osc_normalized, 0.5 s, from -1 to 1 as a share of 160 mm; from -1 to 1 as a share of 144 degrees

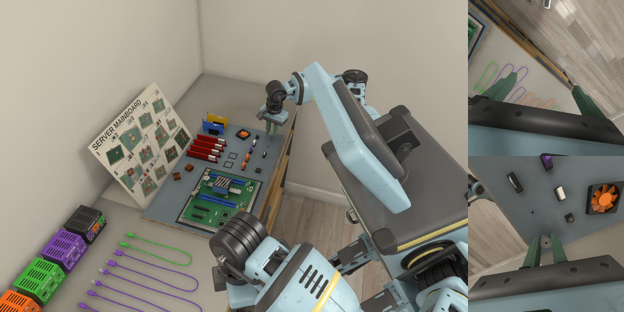R 221 -572 50, 0 0 -100, 71 -70 0, 21. L 526 199 299, 0 0 -100, 0 100 0, 110. Base. Camera 585 462 947, -14 -71 -69, -98 18 0

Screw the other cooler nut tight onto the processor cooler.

[0.267, 0.390, 0.240, 0.000, 0.002, 0.190, 0.80, 0.000, 0.000, 0.000, 0.000, 0.000, 0.000, -1.00, 0.000, 0.000, 0.000]
